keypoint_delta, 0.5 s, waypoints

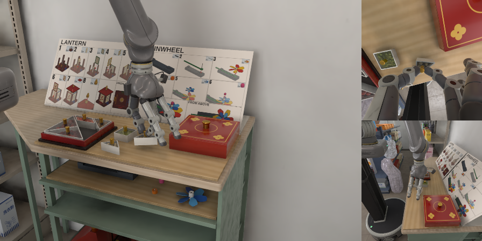R -109 401 930, 1 100 0, 74 0 -67, 9, tips 0 -16 176, 30 106 171, 0 16 178, -30 106 171. Camera 480, 0 37 93, 100 0 0

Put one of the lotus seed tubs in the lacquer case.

R413460521496500482492500514t500508497i500490505m500489495r500493504
